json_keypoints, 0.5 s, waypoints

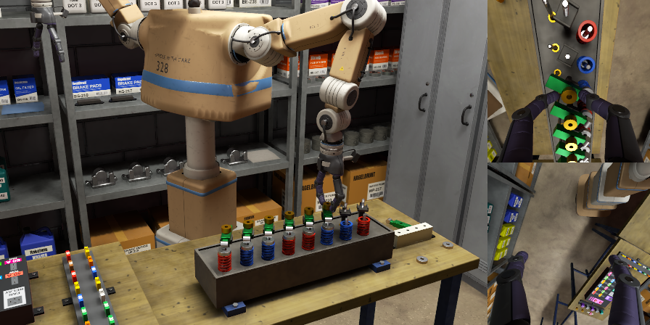R 311 -354 1334, 0 0 -100, 0 100 0, 126, tips 0 -74 146, 0 74 147. L 67 537 997, 0 0 -100, 43 90 0, 30, tips 0 24 146, 0 -23 146. Base. Camera 1167 1137 1582, -73 -59 -35, -63 78 0
{"right": {"points": [311.6, -354.1, 1454.0, 311.4, -427.2, 1334.0, 311.5, -281.1, 1334.0], "thumb": [0.0, -74.4, 146.1], "index": [0.0, 73.6, 146.7]}, "left": {"points": [66.9, 537.1, 1116.8, 77.7, 559.3, 996.7, 56.1, 514.0, 996.8], "thumb": [0.0, 23.8, 145.9], "index": [0.0, -23.1, 146.5]}, "base": [0.0, 0.0, 0.000]}

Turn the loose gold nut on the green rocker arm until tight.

{"right": {"points": [311.8, -354.2, 1453.9, 311.6, -427.2, 1333.9, 311.7, -281.1, 1333.9]}, "left": {"points": [66.9, 537.4, 1116.7, 50.1, 555.6, 996.6, 83.8, 518.3, 996.7], "thumb": [0.0, 23.1, 145.8], "index": [0.0, -22.9, 146.4]}}
